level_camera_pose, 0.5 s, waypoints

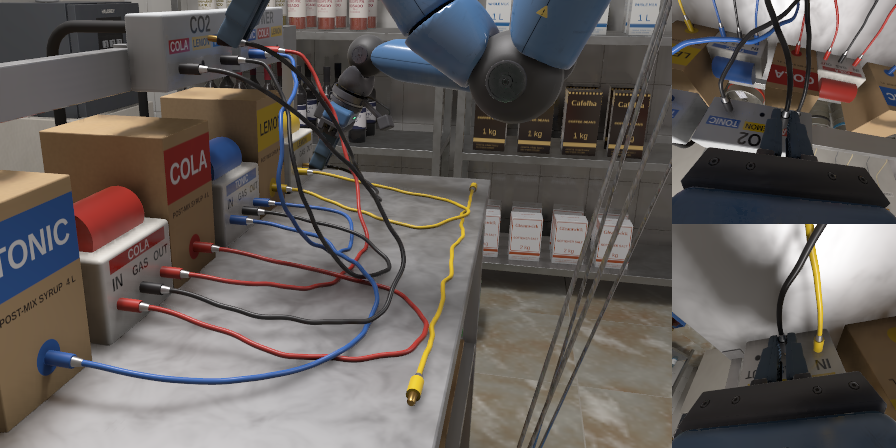R -32 313 1336, -41 91 11, -26 0 -97, 12. L -123 47 882, -50 85 15, -26 2 -97, 12. Base. Camera 364, 0 31 95, 100 0 0
R492578584459591511474500403012 L469512470450585515474502403012 B500500500

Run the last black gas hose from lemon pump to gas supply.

R488578585458590511474500403000 L469512470450585515474502404000
